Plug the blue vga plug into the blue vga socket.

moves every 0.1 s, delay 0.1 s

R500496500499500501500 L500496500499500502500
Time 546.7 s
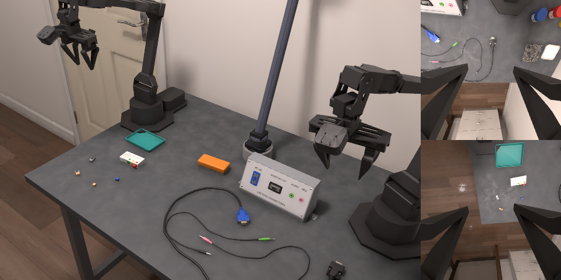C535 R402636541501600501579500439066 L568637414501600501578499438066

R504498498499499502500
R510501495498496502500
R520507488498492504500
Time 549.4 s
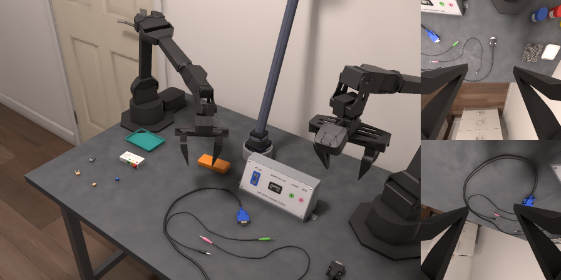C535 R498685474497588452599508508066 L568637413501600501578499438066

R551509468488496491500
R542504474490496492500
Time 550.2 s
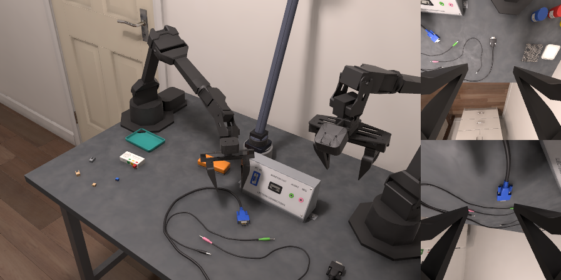C535 R515694462507581442599500512066 L568637413501600501578499438066

hold
R507487497497499497488
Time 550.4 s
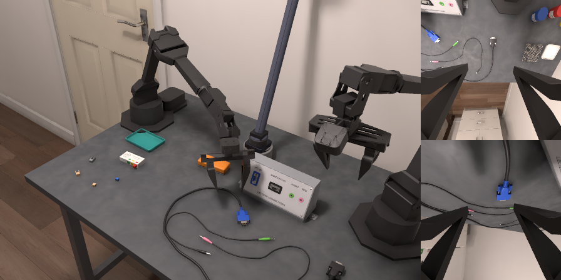C535 R515694462507581442599500513066 L568637413501600501578499438066

R510489496497498498500
R514493493498497498500
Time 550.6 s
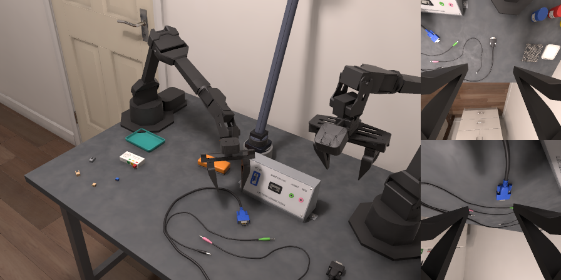C535 R515693462508581442599500513060 L568637413501600501578499438066

R521499489499495500500
R528504485500492500500
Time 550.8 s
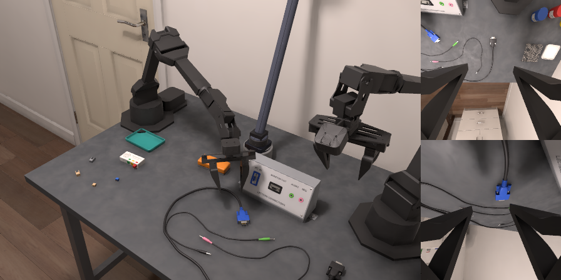C535 R517695461509581442599500514054 L568637413501600501578499438066

R531510481500493500500
R529514477499497500500
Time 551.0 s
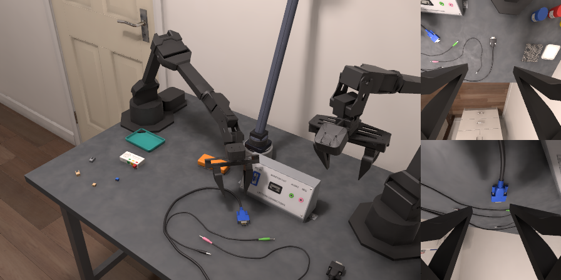C535 R520697459509582443598501518054 L568637413501600501578499438066

R522516476499502499500
R514514477499505499500
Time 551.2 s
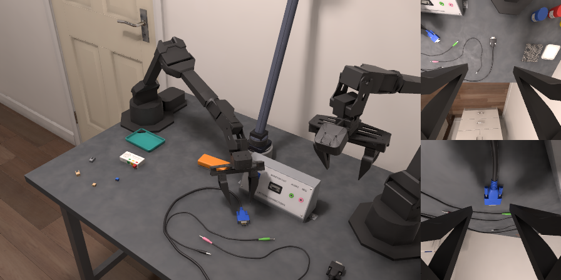C535 R524703455509583445598502518054 L568637413501600501578499438066

R508509480498507498500
R504504483498506498500
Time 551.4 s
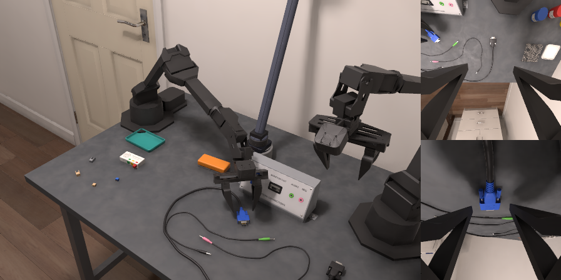C535 R525706453507583445599502516054 L568637413501600501578499438066

R503498487
R502493490
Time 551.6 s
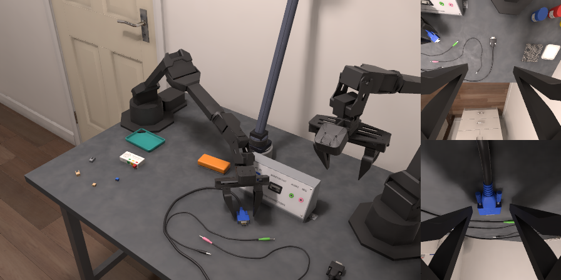C535 R525709452506583445599502513054 L568637413501600501578499438066

R501489491497502498500
hold
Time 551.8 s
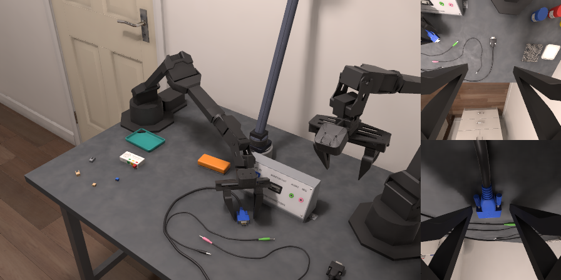C535 R525710451505584445599502512054 L568637413501600501578499438066

R501486492
hold
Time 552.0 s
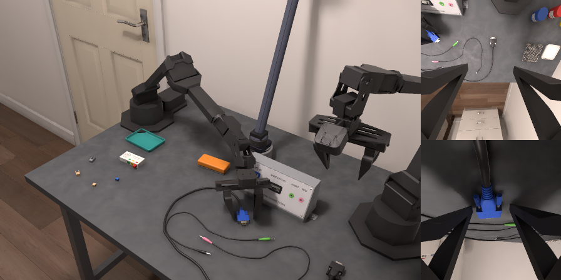C535 R525710451505583445599502512054 L568637413501600501578499438066

R501486493497501498460
R501486493497501498460
R501486493497501498460
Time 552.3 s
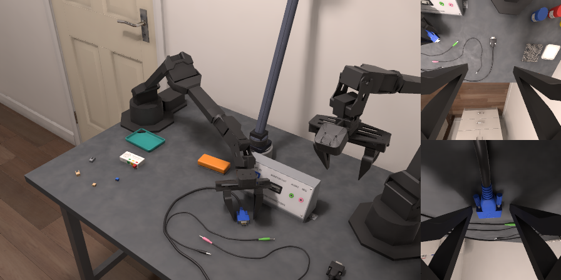C535 R525710451505583445599502512051 L568637413501600501578499438066

R501486493497500498460
hold
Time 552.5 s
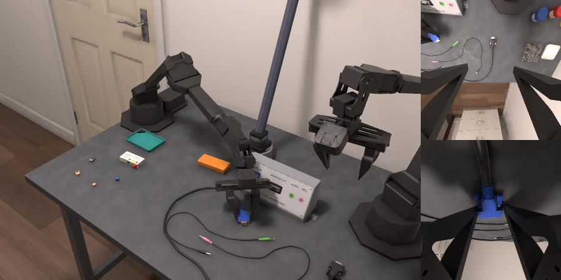C535 R525710451505583445599502511034 L568637413501600501578499438066

hold
hold
R501478493
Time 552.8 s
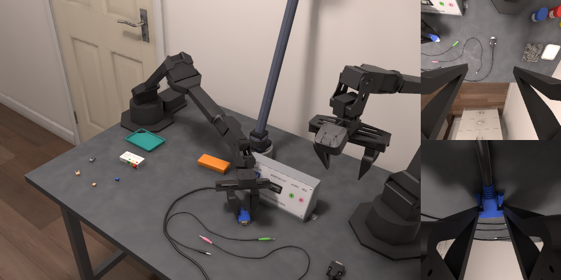C535 R525710451505583445599502512033 L568637413501600501578499438066

R500466491495499497500
R498455488493496498500
R496444486489493499500
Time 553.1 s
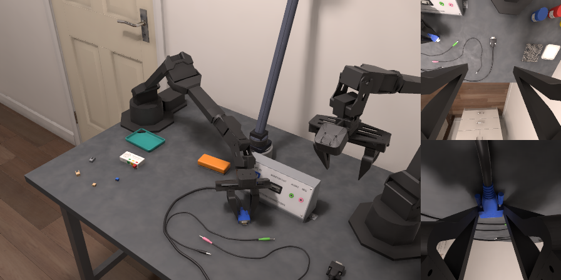C535 R525710451505584445599502512033 L568637413501600501578499438066

R494439486486489501500
R493444489484485503500
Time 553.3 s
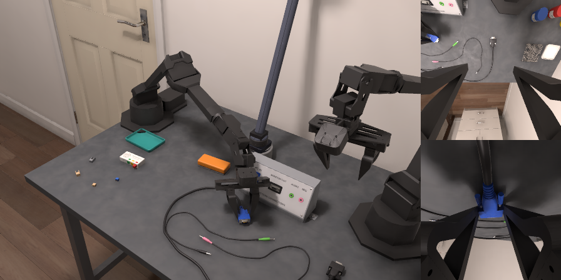C535 R525705450507582443599504516033 L568637413501600501578499438066

R493452492483483504500
R495456494484484504500
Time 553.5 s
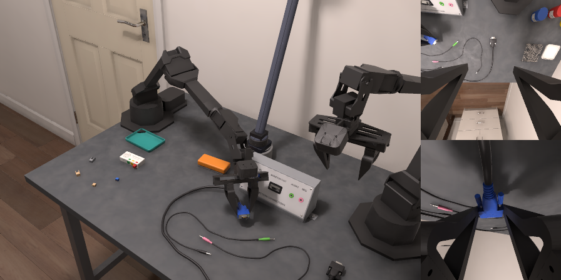C535 R524702449508579439597507522033 L568637413501600501578499438066

R496459495486486503500
R497462495488489502500
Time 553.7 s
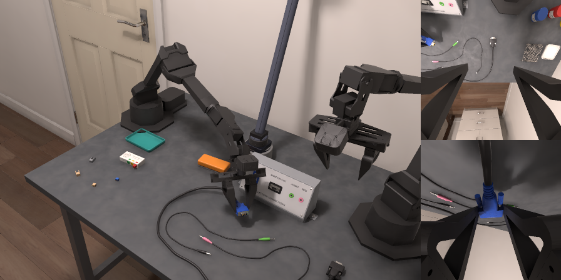C535 R523699449512575435595512530033 L568637413501600501578499438066

R497466495490493500500
R498469495493496499500
